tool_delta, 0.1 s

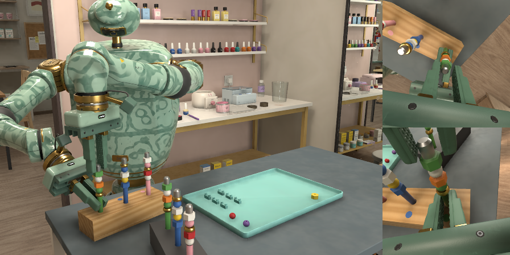R -207 342 741, 73 50 -46, -53 -1 -85, 10. L -203 253 737, 0 100 1, -53 0 -85, 21. Base. Camera 410, 0 23 97, 100 1 0

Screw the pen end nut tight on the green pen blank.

R500500500500500500499 L500500500501500443500 B500500500
